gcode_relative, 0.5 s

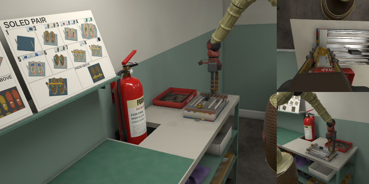R 430 -376 85, 1 -1 -100, 24 97 -1, 31. Base. Camera 462 1263 645, 25 -91 -32, -97 -23 -9

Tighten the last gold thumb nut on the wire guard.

G91 G1 X-0.4 Y0.2 Z0.0 A0.1 B0.1 C-3.6 S43.9
